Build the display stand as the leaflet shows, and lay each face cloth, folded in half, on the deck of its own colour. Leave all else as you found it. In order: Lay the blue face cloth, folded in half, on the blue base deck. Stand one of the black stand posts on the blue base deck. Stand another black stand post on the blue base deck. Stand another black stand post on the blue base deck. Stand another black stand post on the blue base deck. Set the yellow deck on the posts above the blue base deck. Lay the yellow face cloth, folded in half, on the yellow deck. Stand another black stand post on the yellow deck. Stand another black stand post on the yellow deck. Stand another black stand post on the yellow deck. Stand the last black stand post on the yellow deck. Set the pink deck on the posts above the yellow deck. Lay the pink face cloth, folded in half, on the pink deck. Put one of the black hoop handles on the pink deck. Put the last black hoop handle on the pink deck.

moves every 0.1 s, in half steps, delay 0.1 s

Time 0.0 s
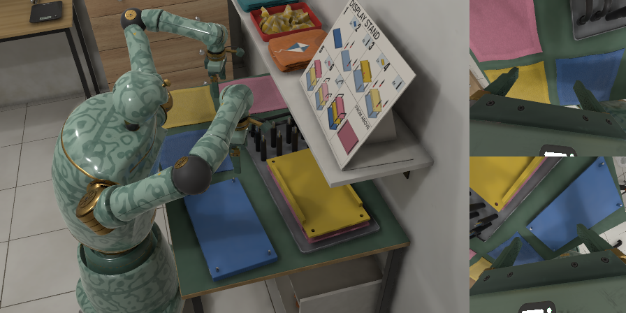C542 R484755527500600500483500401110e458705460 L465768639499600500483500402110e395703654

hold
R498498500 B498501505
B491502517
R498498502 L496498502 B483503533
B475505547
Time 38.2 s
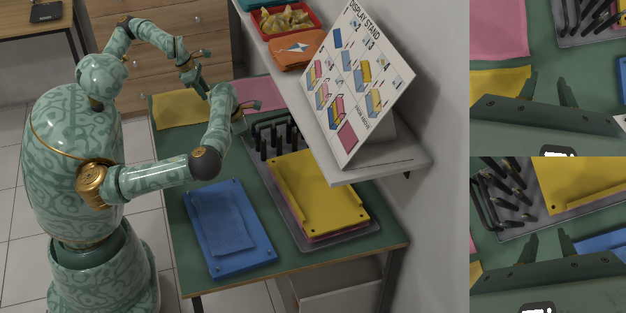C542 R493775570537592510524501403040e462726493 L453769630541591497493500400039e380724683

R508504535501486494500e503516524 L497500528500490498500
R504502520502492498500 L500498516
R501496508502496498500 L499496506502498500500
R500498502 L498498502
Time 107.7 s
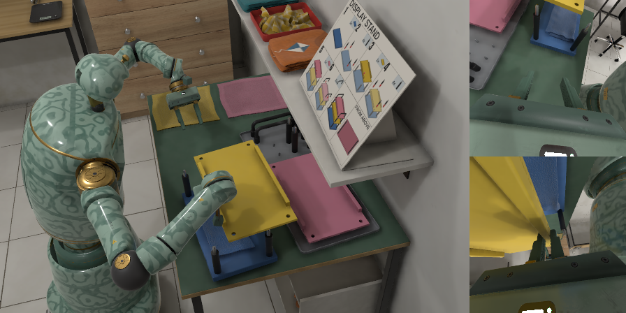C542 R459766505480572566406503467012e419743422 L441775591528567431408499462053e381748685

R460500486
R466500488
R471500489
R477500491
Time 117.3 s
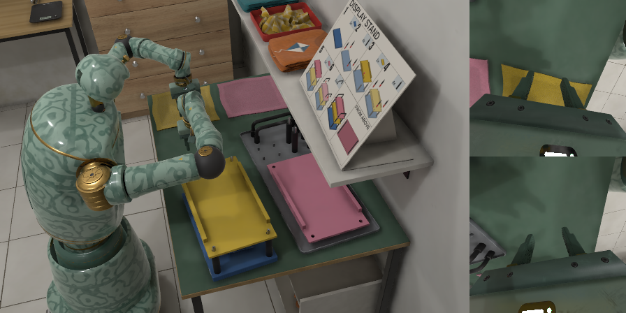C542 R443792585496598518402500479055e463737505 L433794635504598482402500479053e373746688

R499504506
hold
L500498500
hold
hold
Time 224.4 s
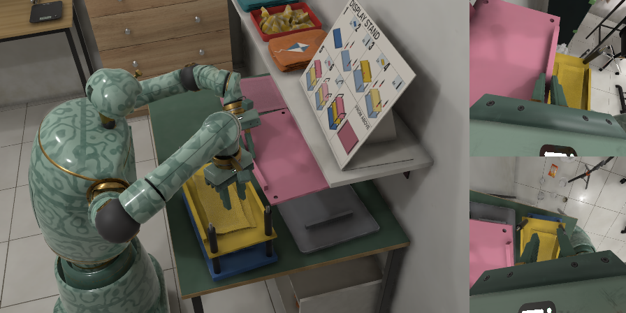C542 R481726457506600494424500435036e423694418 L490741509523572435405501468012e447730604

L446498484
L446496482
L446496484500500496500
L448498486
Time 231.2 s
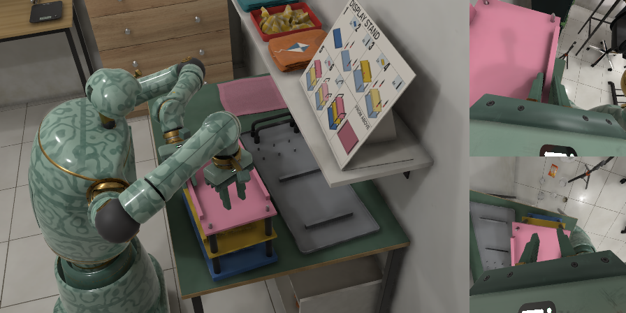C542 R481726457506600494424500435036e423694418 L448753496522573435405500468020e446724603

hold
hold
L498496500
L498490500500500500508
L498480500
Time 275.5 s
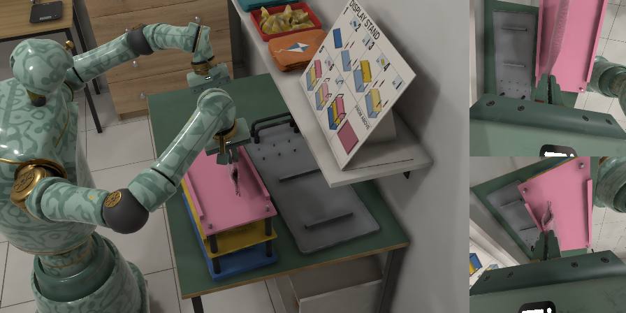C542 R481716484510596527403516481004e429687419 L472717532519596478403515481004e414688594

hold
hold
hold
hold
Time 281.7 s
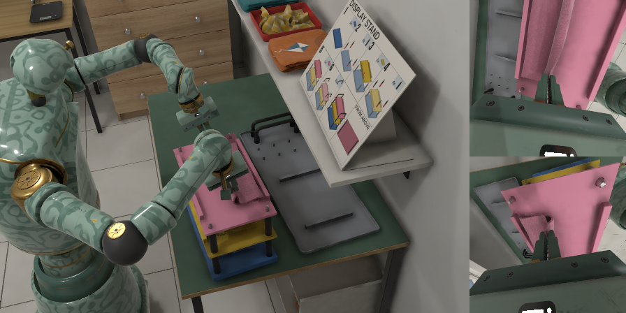C542 R479742483516594531408526469004e427702410 L463743529531594485408525469004e415700602

R479514494503500492500 L481514494503500490500
R479512492503500490500 L479512494503500490500
R479512492503500490500 L479512492503500490500
R477512493503500490500 L479514492505500489500
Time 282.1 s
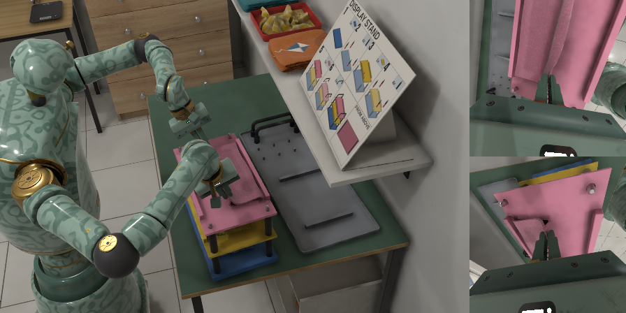C542 R475746482523592533411533470004e423705405 L459747528538592487411532469004e414701603

R479512492505500489500 L479512492505500489500
R479512492505500489500 L479510492503500490500
R479510494503500492500 L479508494503500490500
R479506494503500492500 L481506494503500492500
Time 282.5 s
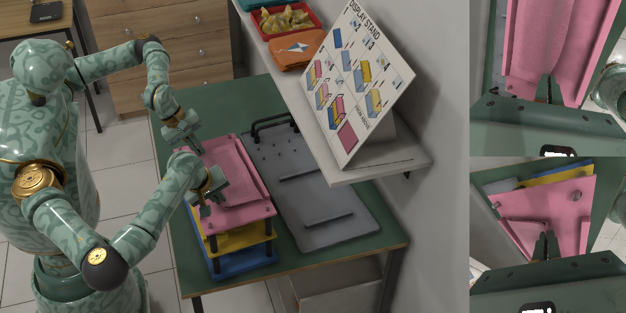C542 R470749480529589536413540471004e417708399 L454750526545589489413540470004e414701603

R483502496501500492500 L483504496503500494500
R485502496502500496500 L485502496503500494500
R492502497502498496500 L490502497
R494500499
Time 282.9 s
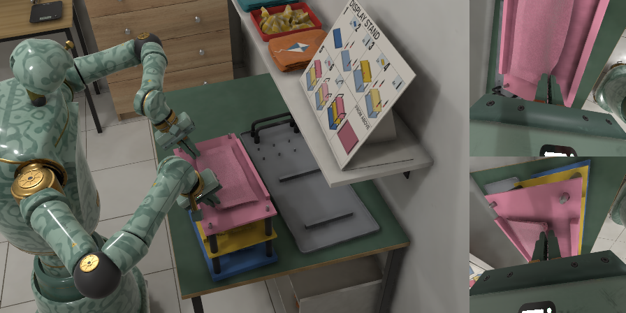C542 R467750479533587537415545472004e414709396 L451751525549587491415545471004e415700602

L498500500500500498500
hold
hold
hold
R500498500500500500510 L498498500500500500510
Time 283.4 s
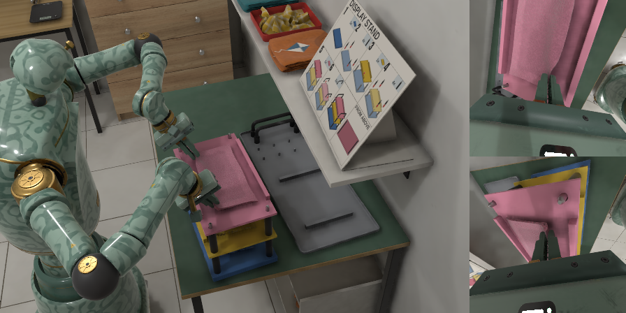C542 R466750479534587537416545471004e413709395 L451751525549586491416545471004e415700602

R498498500500500500504 L498498500500500500504
R498498500500500500506
R498498498 L498498498500500500510
R496496498500500498510 L496496498500500500518
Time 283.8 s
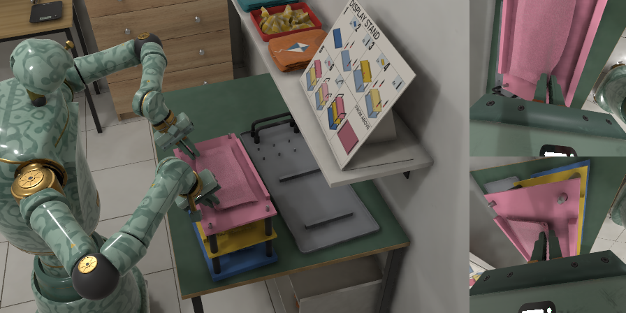C542 R466750479533587537415545471015e413709395 L451751525549587491416545471007e415700602

R494494499 L494494499
R490492497500500500500 L490492497
R487490495500502502500 L487490495
R485488496 L485488496
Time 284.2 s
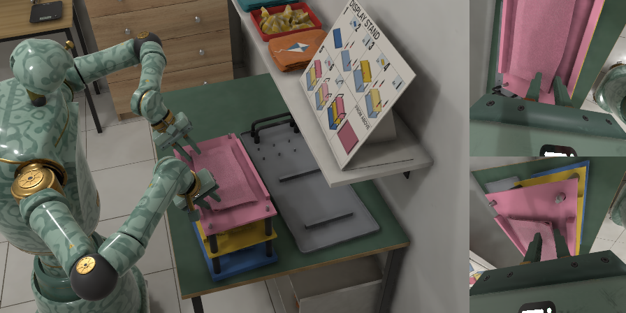C542 R465749479534586537416545471025e412709395 L449750525549587491416545471025e415698602

R485488496500500502500 L485486496500500502500
R485488496500498502503 L485486496
R485484496 L485484496
R488478497498500504500 L487480495498502504505
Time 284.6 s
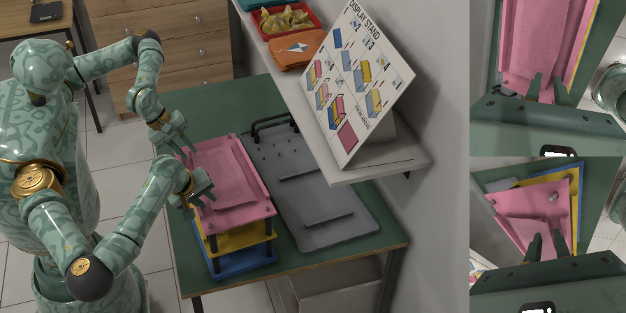C542 R462746477533587537415544471028e410708393 L446747524548587491415544471025e414695601

R492472499497500508500 L492474497497502508500
R498468500495500511504 L498468500495500511500
R500466500495500511500 L498464500495500511500
R498470500497500508500 L498470500497500510503
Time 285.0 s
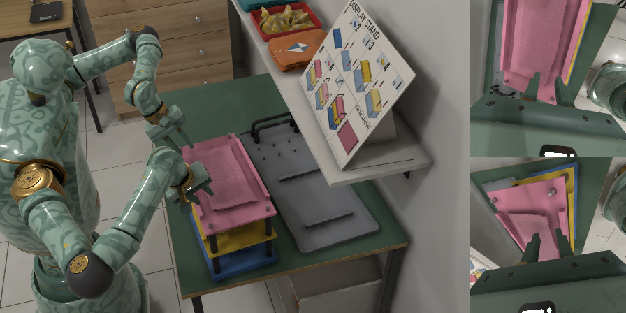C542 R460740477528589535413539470032e412706395 L445742523544589489413539470030e413692601

R498478500499500506500 L498478500499500506500
R500488500 L500488500
R500496500 L500496500
hold
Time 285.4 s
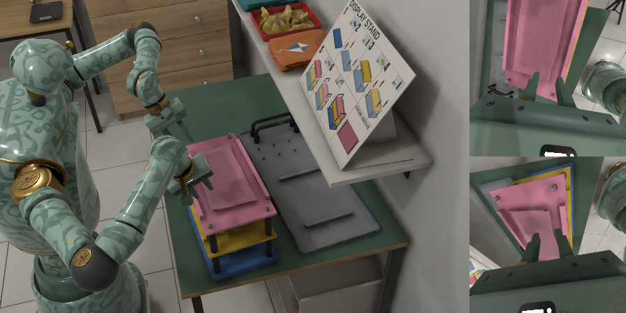C542 R460736477524591534411535470032e414703396 L445737523539591487411534470033e412689601

hold
R500498500502500502500 L501498510498496502500
R502498502505498506500 L506494519494490503500
R504498502509496509500 L512490535490484503500
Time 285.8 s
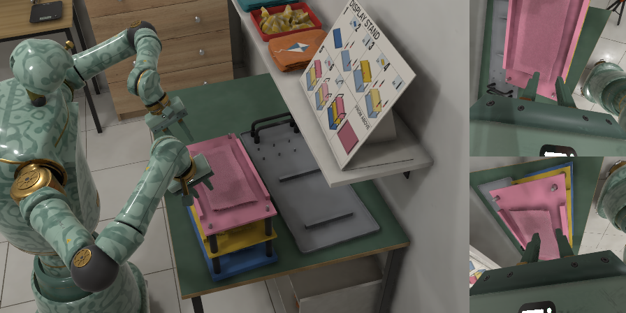C542 R461736477523591535411534470032e414703396 L445736524539591487411533467033e412689602

R506498501513494513500 L518488550486478504500
R506498503516492516500 L518486556482474504500
R506498503516492516503 L521484558482472504500
R506496503518492514500 L521484560484472504500
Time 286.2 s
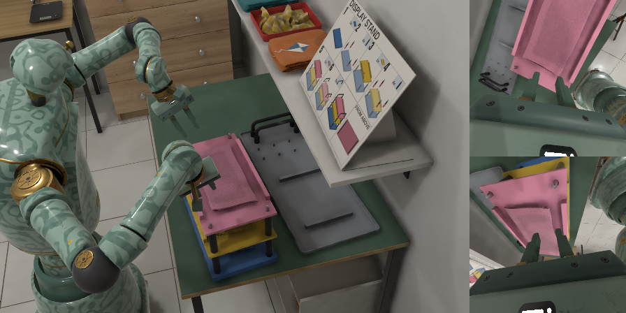C542 R462735477511589545409527469032e414705396 L449734535539591484418526449033e408690612

R508496501518492514500 L521486560484472504500
R508496501516494516500 L521488558484472504500
R506496503516494516500 L522494556484472504500
R504498502513494513500 L526504553486472500500
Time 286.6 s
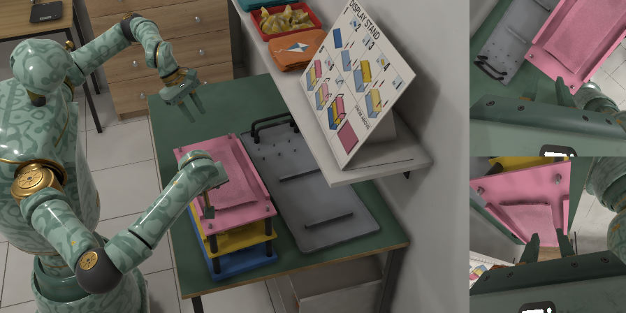C542 R464734478498582557408520467035e415707397 L454731548540590481431516430033e402692622

R504498500511494511500 L528512551489472493500
R504496502511494511500 L528520549491470489500
R506496501511494511500 L530524549491470489497
R504496502511496511500 L529524547491470491500
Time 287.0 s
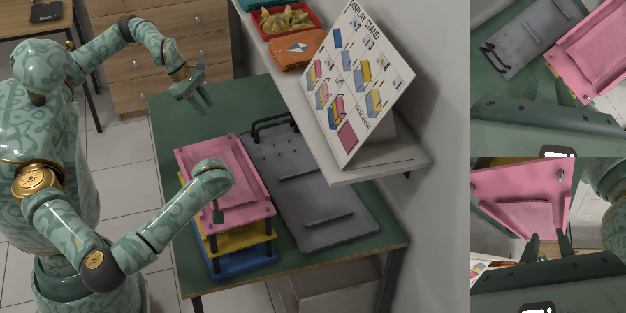C542 R465734478488576564408515464035e417708399 L461735560548586483449512415033e397696629

R504496502511496511500 L527522547491470491500
R504496500511494509500 L528522549491472489500
R504496500511494509500 L528524549491470489500
R504496502511496511500 L528524549491470489500
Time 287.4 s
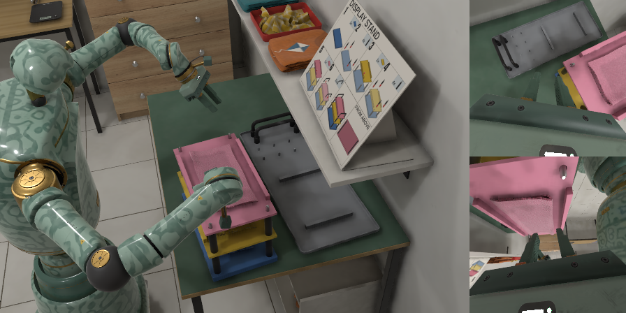C542 R467733478479569570408511461035e419710400 L468740571557581489470508405030e393702634

R504496500511496511500 L528524549491470489497
R504496500511496511500 L527524547491470491497
R504496502511494511500 L529526547491472491500
R504498502509494509500 L533532545493476491500
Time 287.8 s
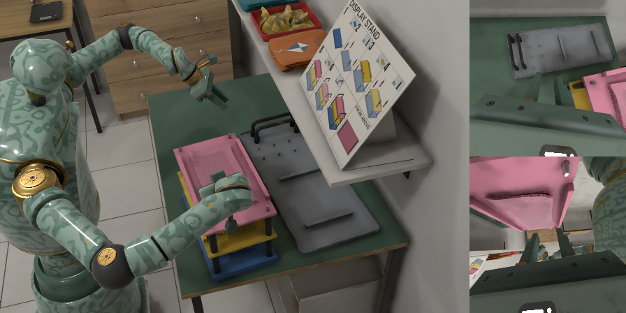C542 R468732478471560574409507459035e421711402 L474746581564576498494502400027e391707637

R504498500507496507500 L533538541497482492500
R502496500507498505500 L534542534499486494500
R502496500507498505500 L536546532500486496500
R502498500505498506500 L538548532502486496500
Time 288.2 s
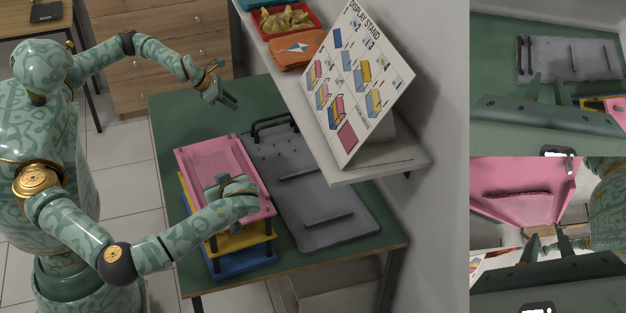C542 R469732478466554577410505457035e423712404 L482755590568573505508500400027e391713637

R502498500505498506500e505496506 L538548532502488496500
R502498500505498506500 L536548530501488494500
R502496500507498505500 L536546530501488494500
R502498500507496505500 L538546532502488496500
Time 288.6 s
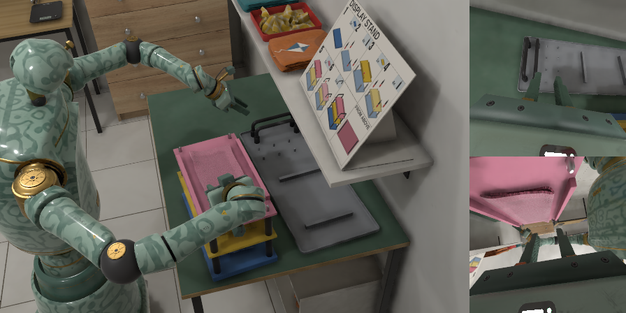C542 R470732478462550578411502455035e424712406 L490766597569571512517500402027e394719634

R502496500505496506500 L538546530502488496500
R500496500504498504500 L533544528500488496500
R500496500504498504500 L529540527500490496497
R500498500504498504500 L525530521502492496500
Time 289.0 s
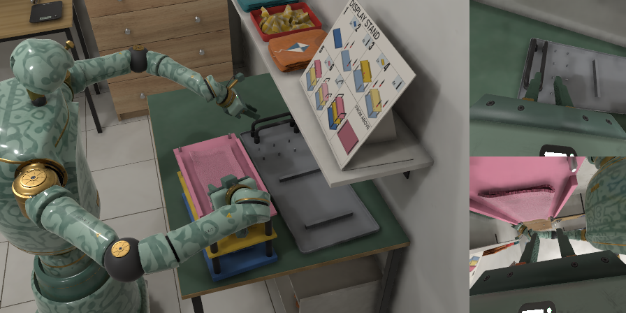C542 R470731478459545579411501454035e426713408 L499777604570569519526500404027e398725629

L520524516502494496500
R500498500502500502500 L513514511500496498500
L506508503500498498500
L502504502
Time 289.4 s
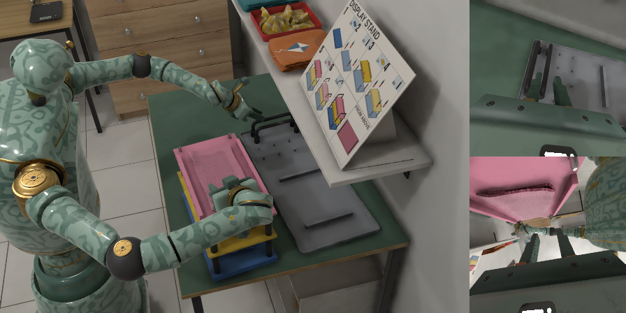C542 R471731478457542580412500453035e426714409 L503782607570568522530500405024e400729625

hold
hold
L502500502
L506504503
L515512504
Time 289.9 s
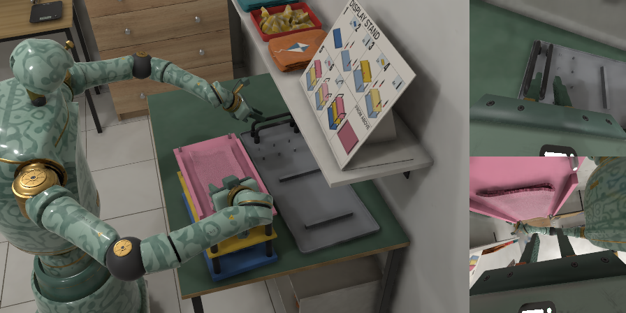C542 R470731479457542580412500453035e426714409 L503783608571567522530500405024e400729625

L521518506
L523520505
L521522508
L521522508
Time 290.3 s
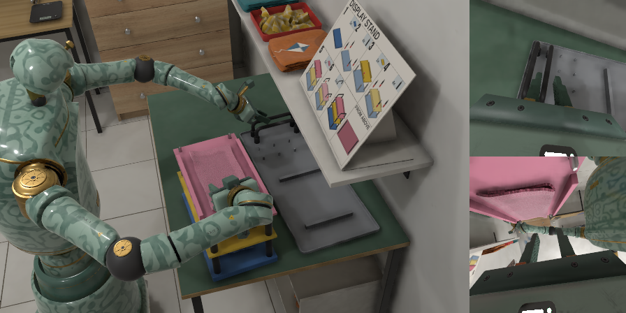C542 R471731479457542580412500453035e426714409 L508786609571567522530500405024e403731620

L523522507
L523520507
L523520507
L521520506
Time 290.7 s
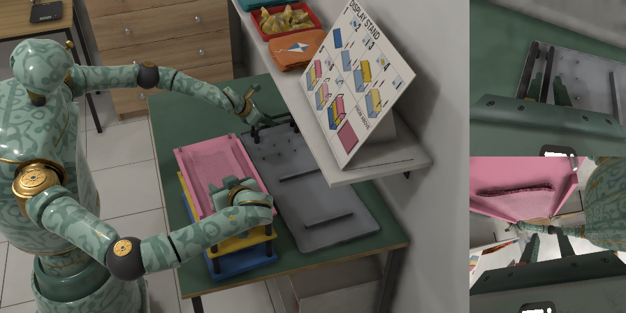C542 R471731479457542580412500453035e426714409 L512791611571567522531500405024e406734614

L519518506
L517514506
L513510505500500500500
L506506501
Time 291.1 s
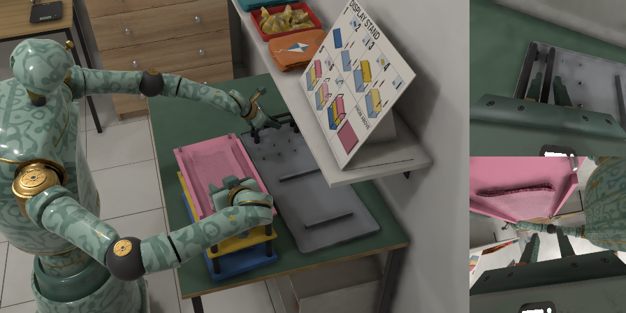C542 R471731479457542580412500453035e426714409 L518796612571567522530500405024e410736605

L504502502
hold
hold
L498500500
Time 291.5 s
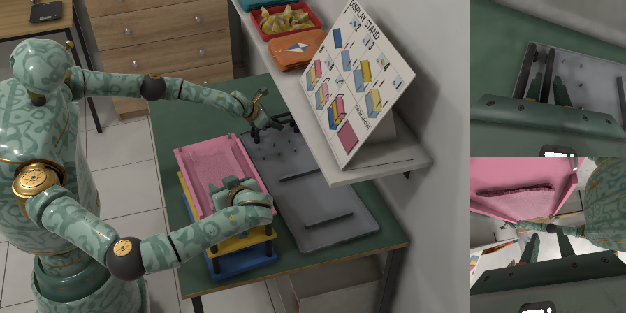C542 R471731478457542580412500453035e426714409 L519797613571567522530500405024e412736600

hold
hold
hold
L498498500500500500476
hold
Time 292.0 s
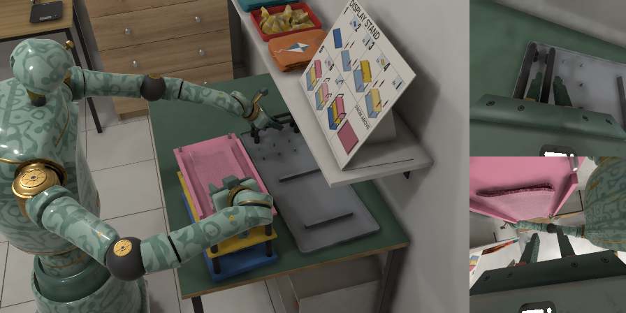C542 R471731478457542580412500453035e426714409 L519797613571567522530500405024e412736601

L500498500
hold
hold
hold
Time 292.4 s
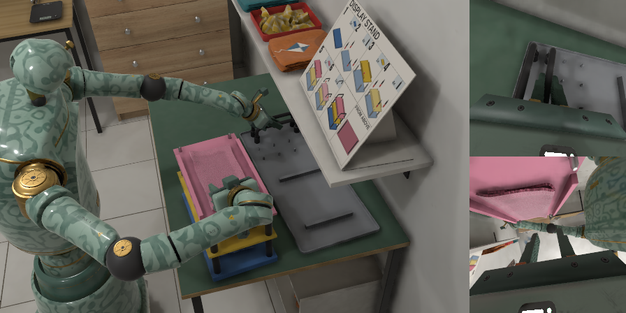C542 R471731478457542580412500453035e426714409 L519797613571567522530500405013e412736600

L498494500
L498490500
L498484500
L496478498
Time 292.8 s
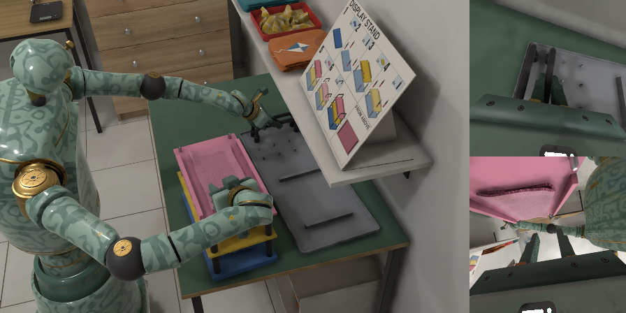C542 R471731478457542580412500453035e426714409 L519796613571567522530500405013e411736601

L487474495e490482539
L479472492498500500500
L468472487
L460470484498500498500
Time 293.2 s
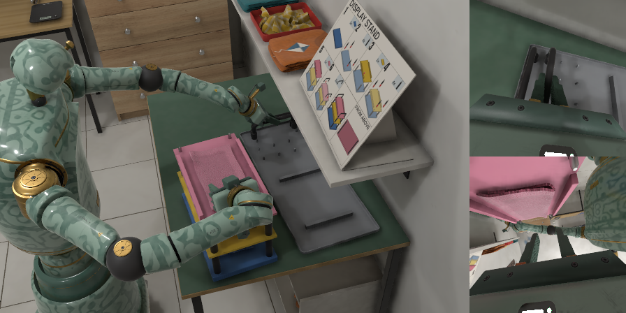C542 R471731478457542580412500453035e426714409 L516791611571567522530499405013e409733609

L456464483498500498500
L456460481
L455456479
L455452479
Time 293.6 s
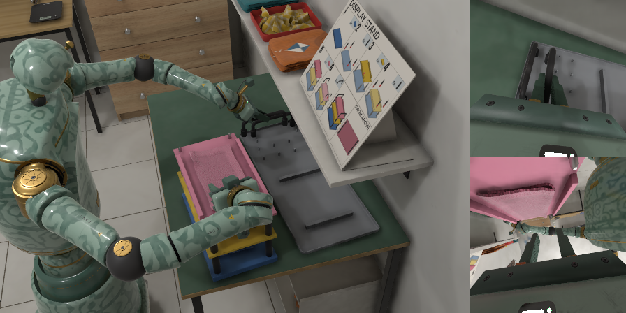C542 R471731479457542580412500453035e426714409 L506783607571567521530498405013e403730622

L455448477e480474533
L455448475498498500500e483472528
L455446475e483474524
L455446475e484476520
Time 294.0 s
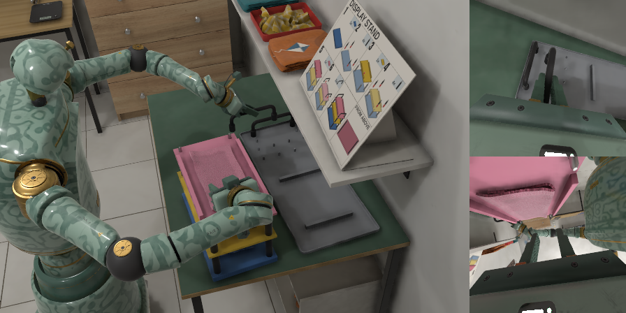C542 R471731479457542580412500453035e426714409 L496772602571567521531497405013e398725629

L459444472e491476513
L460442470500498500500e495474509
L464442468
L466440466500496500500
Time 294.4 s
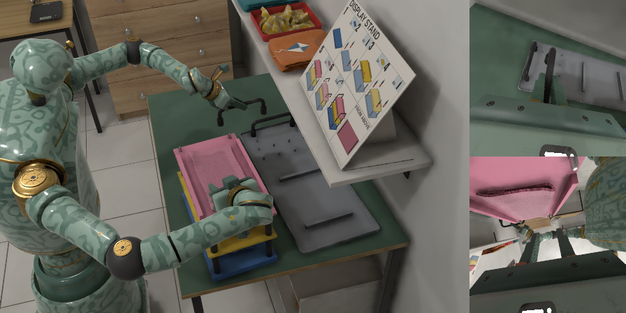C542 R471731479457542580412500453035e426714409 L487759596571567522532497405013e395719633

L466440464
L467438461500496500500
L467438461
L469442457500496502500
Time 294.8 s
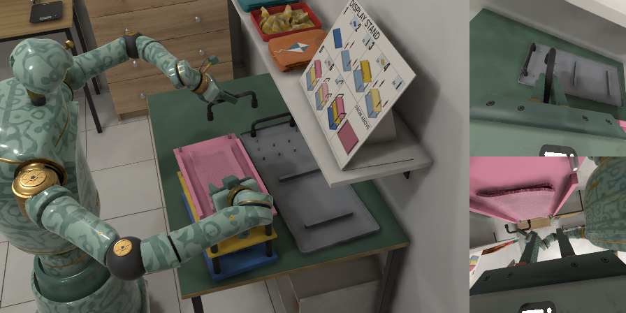C542 R471731479457542580412500453035e426713409 L479746588570567524535497406013e396713632

L474450451500496502500
L478456444500496500500e527460469
L483464438500496500500e532458458
L486470431500496500500
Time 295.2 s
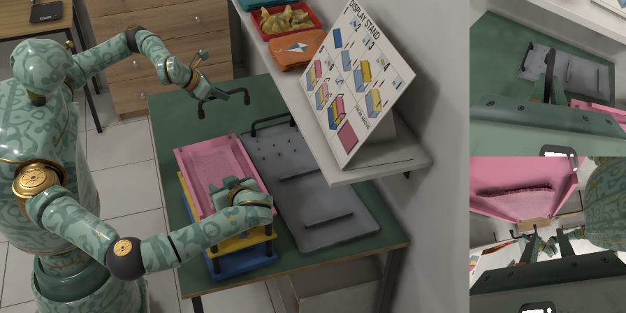C542 R471731479457542580412500453035e426714409 L474736577569567526537497407013e401705627

L488472427
L488474427500498500500
L490478429500496500500
L492482426500496500500
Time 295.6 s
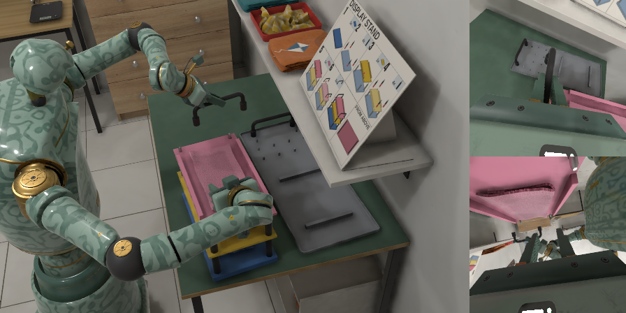C542 R471731478457542580412500453035e426714409 L472731563569567528540498408013e408697615

L492490426500496500500
L494498428
L498500428498498500500
L498502430498496500500
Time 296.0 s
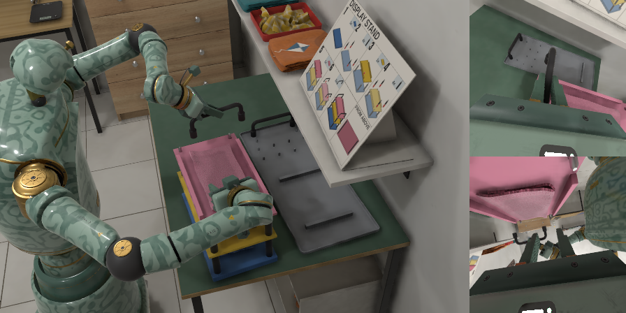C542 R471731478457542580412500453035e426714409 L471729545567567530543498410013e413690600

L498504430500496500500
L498504428500498498500e512502426
L496504432500498498500
L497504440500498500500
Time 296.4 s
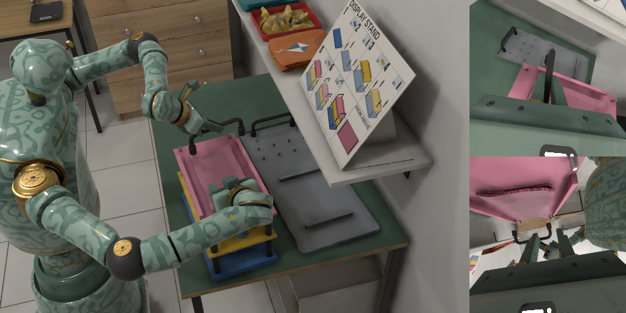C542 R471731478457542580412500453035e426713409 L470730529566567532546498411013e416688583

L499502452498498500500
L498500462498498500500
L497500476
L498500486
